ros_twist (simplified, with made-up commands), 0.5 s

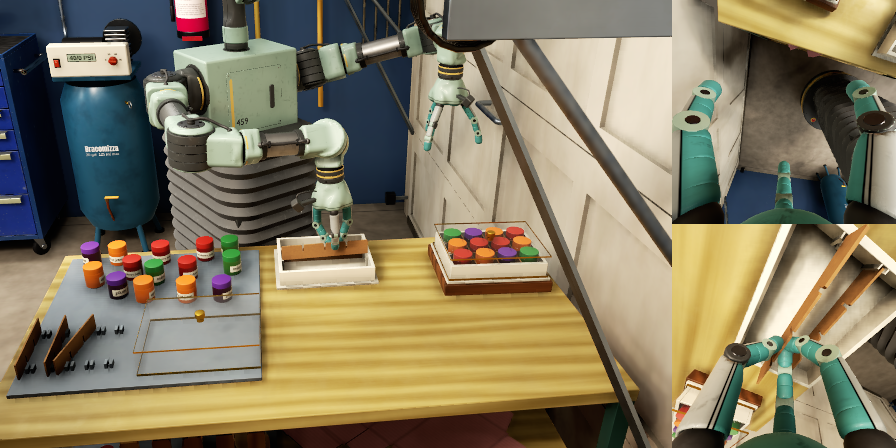R 519 -69 76, 7 2 -100, -84 54 -5, 0, tips 0 -9 147, 6 5 146, -6 5 146. L 490 307 234, 0 0 -100, 22 -98 0, 142, tips 0 82 147, 71 -41 147, -71 -41 147. Base. Camera 1525 -884 769, -69 56 -45, 63 78 0

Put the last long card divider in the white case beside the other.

right_twist: {linear: {x: -0.002, y: -0.001, z: -0.018}, angular: {x: -0.02, y: 0.00, z: 0.00}}
right_gripper: {position: 0.002}
right_thumb: {thumb_x: 0.000, thumb_y: 0.000, thumb_z: 0.000}
right_index: {index_x: 0.003, index_y: 0.000, index_z: 0.002}
right_middle: {middle_x: -0.001, middle_y: -0.003, middle_z: -0.001}
left_twist: {linear: {x: 0.000, y: 0.000, z: 0.000}, angular: {x: 0.00, y: 0.00, z: 0.00}}
left_gripper: {position: 0.142}
left_thumb: {thumb_x: 0.000, thumb_y: 0.000, thumb_z: 0.000}
left_index: {index_x: 0.000, index_y: 0.000, index_z: 0.000}
left_middle: {middle_x: 0.000, middle_y: 0.000, middle_z: 0.000}
cmd_vel: {linear: {x: 0.000, y: 0.000}, angular: {z: 0.000}}
